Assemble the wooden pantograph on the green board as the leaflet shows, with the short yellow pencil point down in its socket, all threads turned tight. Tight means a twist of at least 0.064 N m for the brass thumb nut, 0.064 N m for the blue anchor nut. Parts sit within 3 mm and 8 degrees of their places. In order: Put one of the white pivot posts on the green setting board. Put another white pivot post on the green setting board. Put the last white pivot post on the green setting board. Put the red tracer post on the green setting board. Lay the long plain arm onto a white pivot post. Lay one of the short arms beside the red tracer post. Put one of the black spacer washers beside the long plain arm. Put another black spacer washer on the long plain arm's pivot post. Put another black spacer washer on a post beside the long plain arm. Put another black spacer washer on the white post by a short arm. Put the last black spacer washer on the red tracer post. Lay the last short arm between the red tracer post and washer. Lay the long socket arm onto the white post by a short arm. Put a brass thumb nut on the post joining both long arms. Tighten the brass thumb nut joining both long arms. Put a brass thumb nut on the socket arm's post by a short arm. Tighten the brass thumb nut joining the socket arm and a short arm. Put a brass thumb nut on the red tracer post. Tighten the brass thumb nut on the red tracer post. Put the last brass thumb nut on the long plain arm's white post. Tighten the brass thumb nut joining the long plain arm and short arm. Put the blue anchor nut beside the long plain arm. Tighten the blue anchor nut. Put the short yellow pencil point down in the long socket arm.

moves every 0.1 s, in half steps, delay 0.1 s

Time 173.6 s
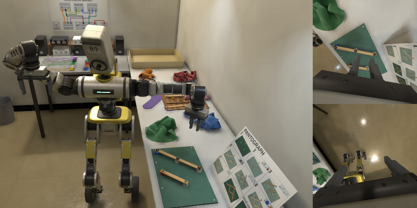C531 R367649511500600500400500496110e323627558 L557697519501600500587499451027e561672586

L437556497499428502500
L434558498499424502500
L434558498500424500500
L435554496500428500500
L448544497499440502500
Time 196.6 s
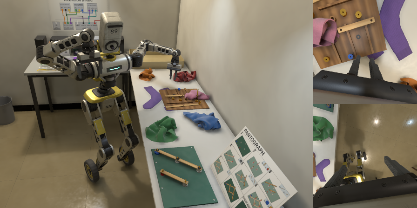C531 R416649570500600500421500439110e353627582 L545724732496598483404500528027e483668774

L601518517474458501500e549532489
L605522512472460500500e560528484
L600528496464468499500e555534480
L591538475448478495500e556556477
L576540465445488492500
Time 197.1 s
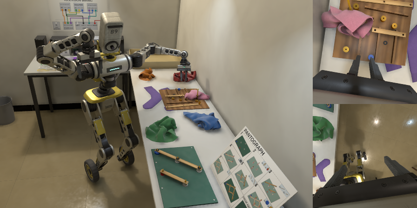C531 R416649570500600500421500439110e353627582 L572730734506589455401500487027e499679769

L555530468456494492500
L532518478474496494500
L515508489
L503502497496500499500
hold
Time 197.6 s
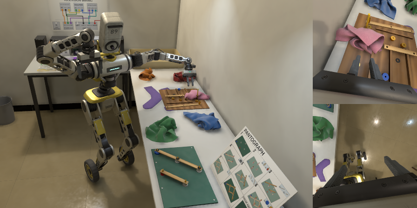C531 R416649570500600500421500439110e353627582 L583736729513573433402500482027e504685766

hold
L501504487
L503506475498500499500
L503508469496500499500
L503506469496500500500
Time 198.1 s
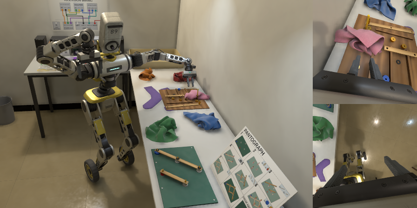C531 R416649570500600500421500439110e353627582 L583737726513573432402500482027e505685765

L503506469496502500500
L505508470
L504508472496500499500
L505506470
L503508469496500499500e508508495
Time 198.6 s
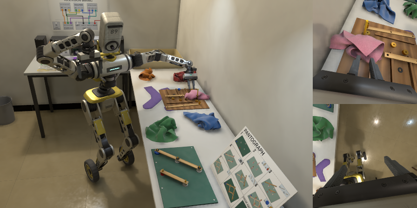C531 R416649570500600500421500439110e353627582 L584739717513570429402500482027e507686764

L503510471496500500500e507512494
L502510477
L503510482
L502514484
L504514484
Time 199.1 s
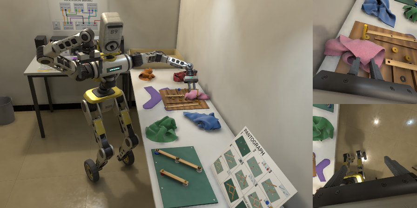C531 R416649570500600500421500439110e353627582 L585741711513568428402500482027e509687763

L504514484
L504514484
L501516485
L501514485
L502508490
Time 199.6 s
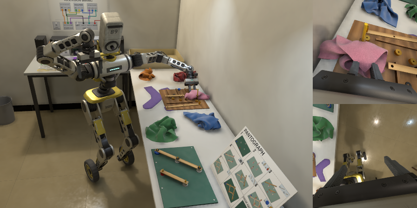C531 R416649570500600500421500439110e353627582 L586745707513568428402500482027e511687761

hold
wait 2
L500502500
L502506501
L503506499
L501506498
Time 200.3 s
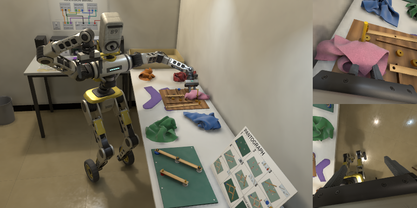C531 R416649570500600500421500439110e353627582 L586747706513568428402500482027e512688760

L501506498
L500506500
hold
hold
L500502500500500500492
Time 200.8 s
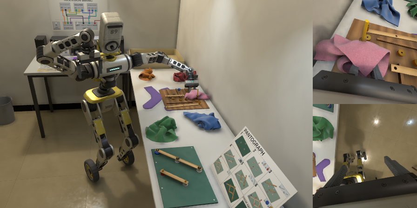C531 R416649570500600500421500439110e353627582 L586748705513568428402500482027e512688760

L500502500500500500487
hold
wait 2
L498498510
L497496520
L494496528
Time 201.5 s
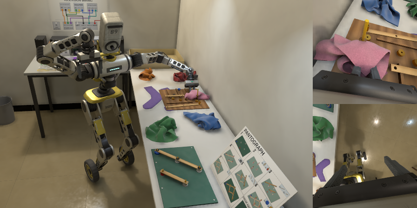C531 R416649570500600500421500439110e353627582 L586748707513568428402500482018e511688761

L492498531e486508508
L493500534e484510507
L493500534
L492496531
L492492531
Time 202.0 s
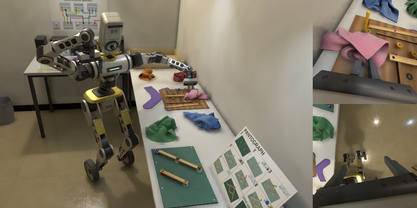C531 R416649570500600500421500439110e353627582 L584747714513568428402500482018e509689762

L493484536
L493476536
L491472535
L490468531
L493466525
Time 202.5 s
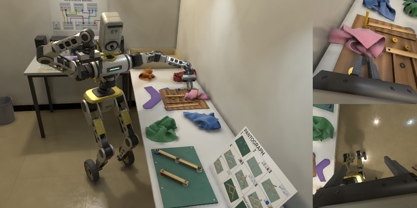C531 R416649570500600500421500439110e353627582 L582742724513568428402500482018e505688765

L493470519
L496482511e492502503
hold
hold
hold
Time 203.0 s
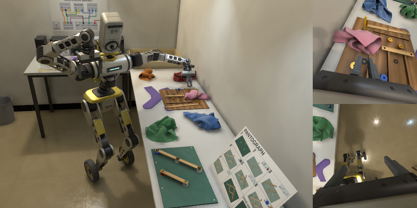C531 R416649570500600500421500439110e353627582 L581736728513568428402500482018e502687766

L486490509516504502500
L469480525533508502500
L448468536552512505500
L434464537561518508500e469436518
L417464522554526504500e459448517
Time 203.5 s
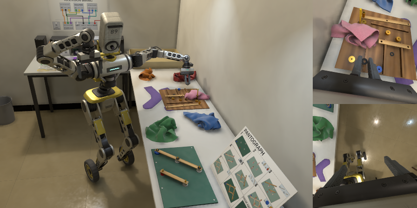C531 R416649570500600500421500439110e353627582 L574733732508583444401501488018e498679769

L404470504540532501500e443460519
L394476491533534498500e438462517
L397480484529538498500e446472512
L415490480519548501500e466484506
L438498483509560504500e487492501
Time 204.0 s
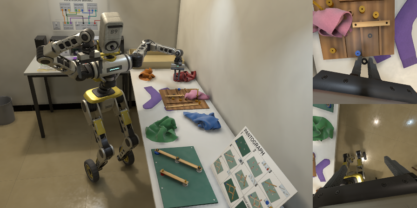C531 R416649570500600500421500439110e353627582 L549725733498598480401502516018e484667773

L454504485500568506500e500502500
L463504486495572507500e506510500
L467508485493572506500
L469510486493572506500
L473510487495572507500
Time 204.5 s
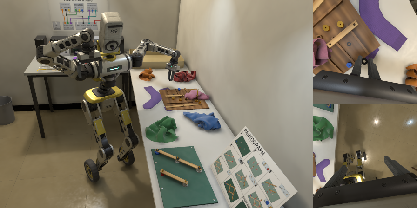C531 R416649570500600500421500439110e353627582 L537725729485598487429499570018e484667774

L477510487495574507500e523510496
L483512489496572509500
L489512489498572510500
L495512492502572511500
L498514493504572512500e552502481
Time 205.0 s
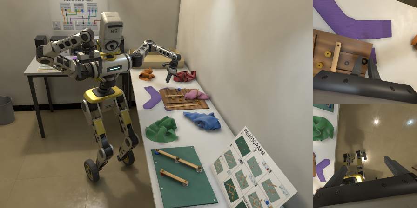C531 R416649570500600500421500439110e353627582 L531728726472596498489499599018e491668772

L504516495504572512500e554508478
L508514495504572512500e552498475
L510514495506572513500e554484471
L512516496506570513500e550484470
L516518498506566513500e545496472
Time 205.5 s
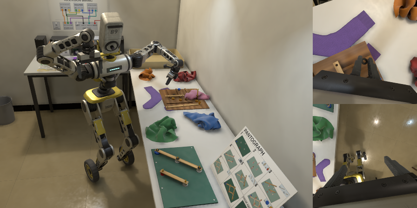C531 R416649570500600500421500439110e353627582 L533732724468592523553497585018e505667766

L520520499506562511500e540508475
L531530503509552510500
L540542507514542509500
L541542509514532508500
L533536508511526504500
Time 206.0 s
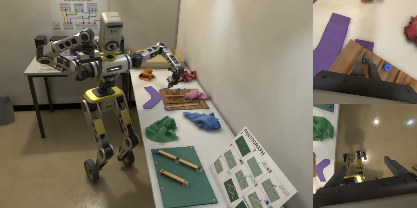C531 R416649570500600500421500439110e353627582 L539740725476586546589500547018e517668758

L518530505
L506524502
L502516501
L500510500
L498504499500502500500
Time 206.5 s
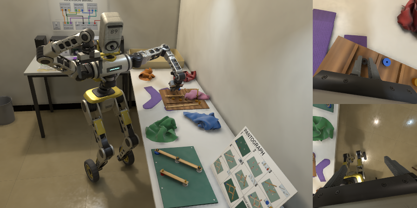C531 R416649570500600500421500439110e353627582 L544747726479583552593500536018e522670753

hold
L500500500
hold
L500500500500500500510
L500500500500500500505
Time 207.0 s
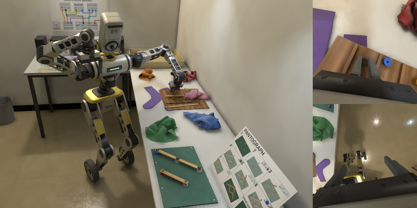C531 R416649570500600500421500439110e353627582 L544748726480583553594500535022e523670753

hold
hold
L500498500
L500486500498498499500
L498474499495496496500
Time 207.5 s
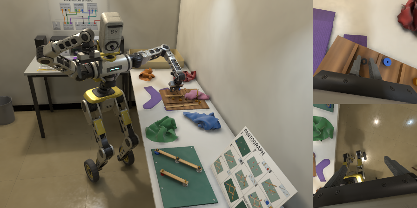C531 R416649570500600500421500439110e353627582 L544746726480583552593500536023e522670753

L499476497485486490500
L501484496471474480500
L501488496463466475500e431486553
L501486496459464473500
L502484494459464473500
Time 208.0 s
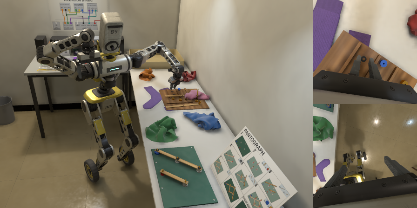C531 R416649570500600500421500439110e353627582 L544742725485595529584496554023e512666761

L502484494463466475500
L501488496470474482500
L501492498479482488500
L503496499490490494500
hold
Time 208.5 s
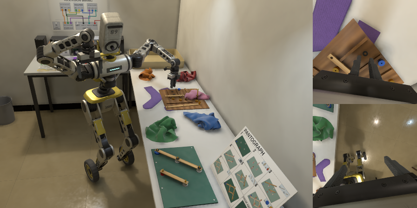C531 R416649570500600500421500439110e353627582 L545739724500600500568500573023e493665771

L500500500500500500500
hold
L500504500500502500505
L499522502500508500500e502510501
L499542504501514498500
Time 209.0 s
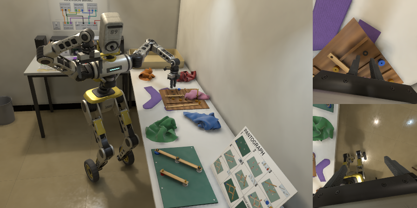C531 R416649570500600500421500439110e353627582 L544741724500600500569500572028e493666771

L499550504501512498500
L499546502500506500500
L500530500
L500514500
hold
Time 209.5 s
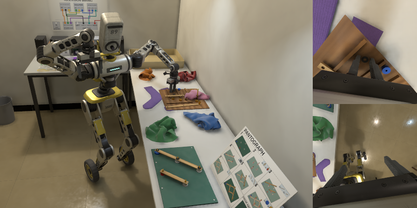C531 R416649570500600500421500439110e353627582 L544750725500600500573500568028e495667770

hold
L500502500500500500490
hold
hold
L500502500500500500494
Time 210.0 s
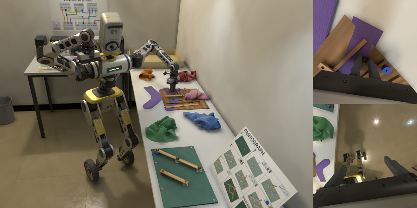C531 R416649570500600500421500439110e353627582 L544750725500600500573500568020e496667770

hold
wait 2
L500480500
L500454500e483498506
L500424500e475496510
L501406498e478492507
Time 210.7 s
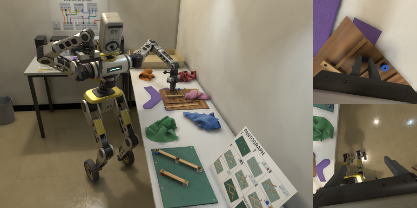C531 R416649570500600500421500439110e353627582 L544743725500600500573500568019e492666771

L502402488e493494502
L504406472
L513426445500504500500
L517452421500508500500
L522476403499510502500
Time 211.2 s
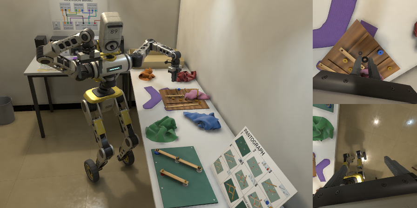C531 R416649570500600500421500439110e353627582 L546722719501600500574499567019e495665770

L524492398499508502500
L524500398500508500500
L522500403500508500500
L517500423500506500500
L512500447500504500500
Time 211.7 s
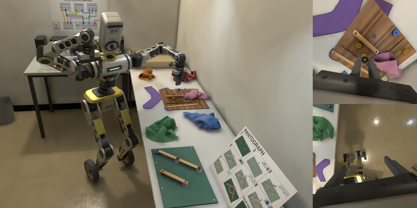C531 R416649570500600500421500439110e353627582 L552718693500600500579500561019e519668757

L506500474
L501500492
hold
hold
B500500499
B500500492
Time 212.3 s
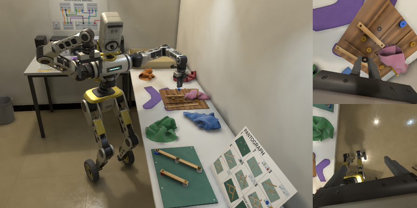C531 R416649570500600500421500439110e353627582 L554718686500600500580500560019e524670751

B500500479
L501500498 B500500464
R498500499 B500500450
L499500497 B500500439
R497500501 L499500497 B500500431
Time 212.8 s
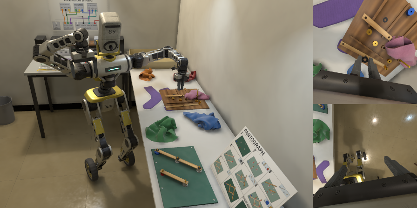C531 R405649571500600500415500447110e344627589 L554718672500600500586500551019e531670740

B500500427
B500500427
B500500430
L500500500498502499500 B500500437
B500500446
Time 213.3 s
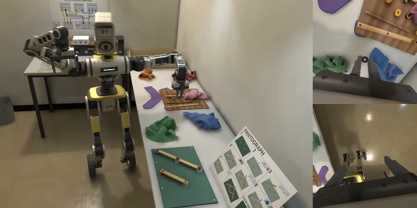C531 R378649578500600500404500471110e323627611 L548718637500600500596500527019e544670708

L501500503 B500500459
B500500473
R501500498 L502500501500498500500 B500500488
R503500499 L501500503 B505500497
R503500499 B515500501
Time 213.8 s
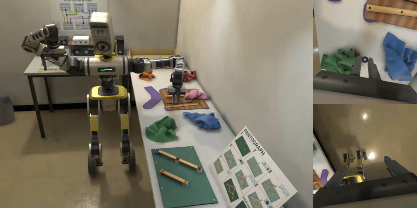C531 R365649584500600500401500484110e315627625 L542718620500600500599500514019e547670692

B527500501
B538500500
B548500499
B556500499
B562500500
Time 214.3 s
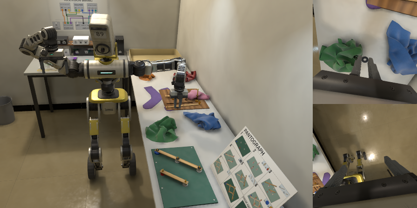C531 R368649566500600500401500484110e319627603 L545718602500600499599500514019e551669671

B565500500
B567500500
B566500500
B564500500
L500500500 B559500500
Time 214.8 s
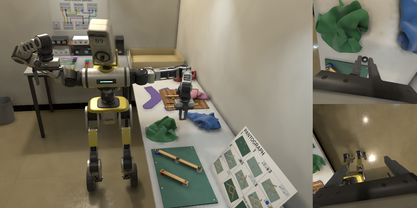C531 R374649534500600500401500484110e324627575 L550718571500600500599500514019e555669643

B553500500
B544500500
B535500500
B524500500
B512500500
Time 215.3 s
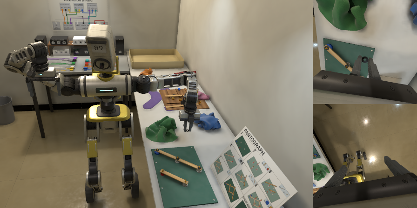C531 R378649508500600500401500484110e328627549 L554719544500600500599500514019e560669616

B503500494
B499500479
B499500464
L499500497 B500500457
R498500499 L499500497 B501500463
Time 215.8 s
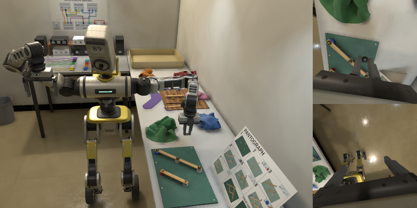C531 R373649508500600500401500489110e326627552 L552718535500600500600500509019e561669606

B501500480
hold
L501500503
R502500501 L501500503
hold
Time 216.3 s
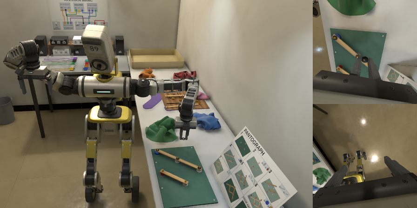C531 R367649512500600500400500496110e323627559 L547718526500600500600500502019e561669597

hold
L500500478500502500500
L499500452
L499500425500504500500
L499500408500506500500
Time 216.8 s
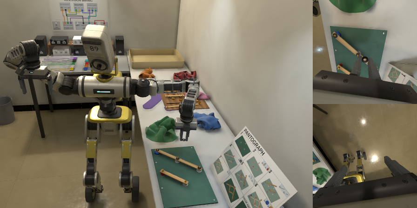C531 R367649512500600500400500496110e323627559 L547718522500600500600500501019e562671592

L499500397500506500500
L500500395500506500500
L500500395499506497500
L499500397499506497500
L499502397498506499500
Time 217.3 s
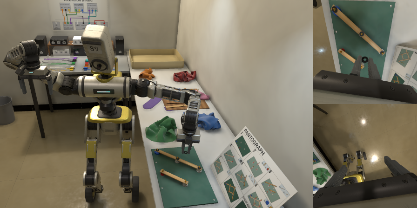C531 R367649512500600500400500496110e323627559 L547718495499600501600501495019e558677565

L499510401498506499500e454496407
L500538423499506497500e460506436
L502564451e474516462
L502568477e488522487
L503550493
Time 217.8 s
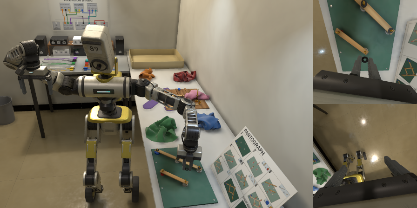C531 R367649512500600500400500496110e323627559 L547726474500600501600500491019e548680545

L502528501
hold
hold
hold
L500502500
L500506500
